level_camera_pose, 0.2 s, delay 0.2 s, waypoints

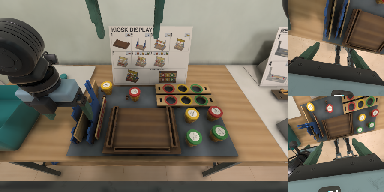R -31 106 258, 0 100 0, 100 0 0, 99. L -213 314 191, 0 100 0, 100 0 0, 102. Base. Head 0 50. Camera 519, 0 77 64, 100 0 0
R492527315500600500600500500099 L447578298500600500600500500102 B500500500 E500500

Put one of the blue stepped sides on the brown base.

R509542321500600500600500500046 L447588313501600499600499500040
